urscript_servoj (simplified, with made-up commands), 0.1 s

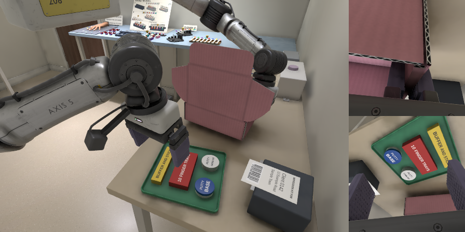R joints 42 27 -46 101 50 -102 139, 521 -136 185, 9 13 -99, -100 -1 -9, 94. L joints 53 39 -71 73 80 -66 -57, 579 249 73, 3 -31 -95, 100 9 0, 9. Torso joints 442. Base. Camera 731 -339 464, -53 62 -58, 77 64 -2
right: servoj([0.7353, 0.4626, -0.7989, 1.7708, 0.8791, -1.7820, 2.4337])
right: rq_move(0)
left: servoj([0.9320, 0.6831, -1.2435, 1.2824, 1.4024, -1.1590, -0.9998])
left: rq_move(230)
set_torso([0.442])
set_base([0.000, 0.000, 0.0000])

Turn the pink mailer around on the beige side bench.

left: servoj([0.8856, 0.7624, -1.2174, 1.3792, 1.3332, -1.0936, -0.7131])
left: rq_move(236)
set_base([0.000, 0.000, 0.0001])
